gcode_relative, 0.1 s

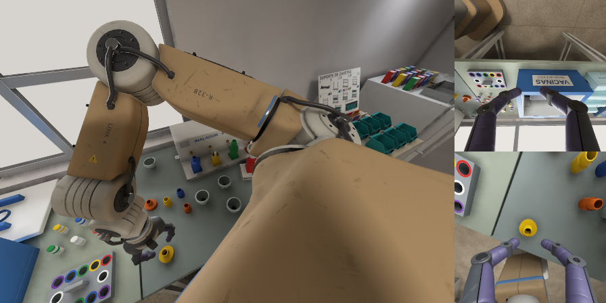R 283 -74 97, 0 0 -100, -22 -98 0, 36, tips 0 -27 146, 0 26 147. L 411 381 222, 36 -22 -91, 52 85 0, 30, tips 0 24 146, 0 -23 146. Base. Head -61 45. Camera 57 -68 611, 34 -62 -71, -88 -48 0

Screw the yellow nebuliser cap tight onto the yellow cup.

T1 G91 G1 X0.3 Y1.0 Z-7.7 A0.1 B-0.2 C0.2 S36.8
T2 G91 G1 X0.0 Y0.0 Z0.0 A0.0 B0.0 C0.0 S30.3
